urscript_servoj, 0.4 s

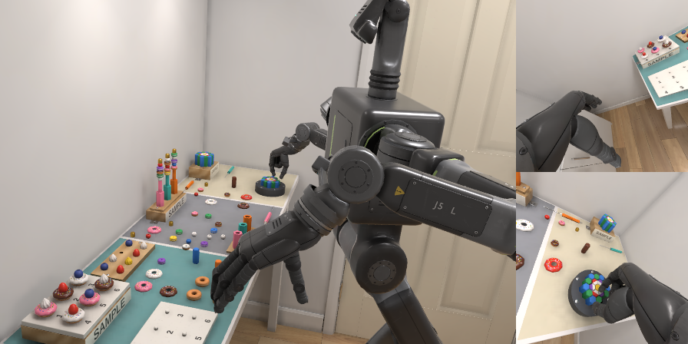R joints -43 31 68 94 55 -60 -4, 96 -712 881, 2 0 -100, 69 -72 1, 11, tips 15 29 124, 15 66 126, 6 44 72, -10 39 63, -22 39 57. L joints 94 116 -79 133 87 -67 19, 276 439 1113, 0 0 -100, -100 0 0, 96, tips 15 12 123, 21 -106 124, 4 -106 125, -13 -107 122, -28 -104 102. Torso joints 367. Base. Camera 353 1010 1503, -10 -94 -33, -99 8 7
servoj([-0.7554, 0.5377, 1.1913, 1.6436, 0.9620, -1.0505, -0.0735]) # right
rq_move(227) # right
set_thumb([0.015, 0.029, 0.124]) # right
set_index([0.015, 0.066, 0.126]) # right
set_middle([0.006, 0.044, 0.072]) # right
set_ring([-0.010, 0.039, 0.063]) # right
set_little([-0.022, 0.039, 0.057]) # right
servoj([1.6466, 2.0162, -1.3854, 2.3211, 1.5140, -1.1637, 0.3398]) # left
rq_move(0) # left
set_thumb([0.015, 0.012, 0.123]) # left
set_index([0.021, -0.106, 0.124]) # left
set_middle([0.004, -0.106, 0.125]) # left
set_ring([-0.013, -0.107, 0.122]) # left
set_little([-0.028, -0.104, 0.102]) # left
set_torso([0.367])
set_base([0.000, 0.000, 0.0000])

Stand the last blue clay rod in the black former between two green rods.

servoj([-0.7670, 0.4974, 1.1758, 1.8166, 0.9064, -1.1115, 0.0342]) # right
set_index([0.015, 0.065, 0.126]) # right
set_middle([0.006, 0.043, 0.074]) # right
set_ring([-0.010, 0.040, 0.065]) # right
set_little([-0.021, 0.039, 0.060]) # right
set_base([0.000, 0.000, -0.0001])
